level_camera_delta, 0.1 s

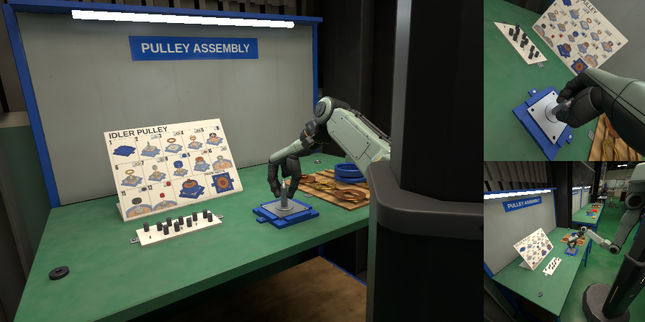R 104 290 788, -4 100 4, -75 -5 66, 13, tips 20 39 149, 33 72 151, 8 69 150, -13 51 68. Base. Camera 352, -2 23 97, 100 7 0

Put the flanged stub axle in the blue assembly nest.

R500501499500500500511t500494500i500507499m500509500r500499503 B500500500
